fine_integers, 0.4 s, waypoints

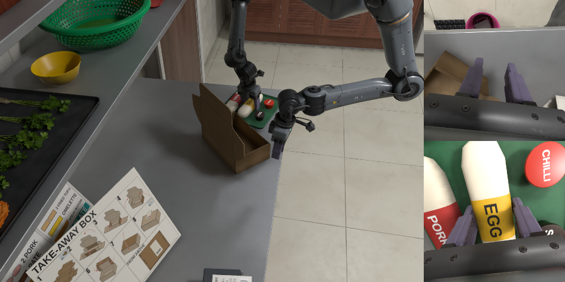R 163 -263 22, -16 -10 -98, -55 83 0, 56. L 291 191 163, 14 2 -99, 72 68 11, 36. Base. Camera 863 1068 1155, -26 -70 -67, -92 39 -5
16321,-26319,2226,8564,-28260,782,5606,29058,19141,16288,12019,27695,1066,3614,0,0,0

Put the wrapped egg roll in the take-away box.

16327,-26311,2229,8569,-28255,781,4824,29059,19145,16289,12019,27695,1064,3614,0,-10,1
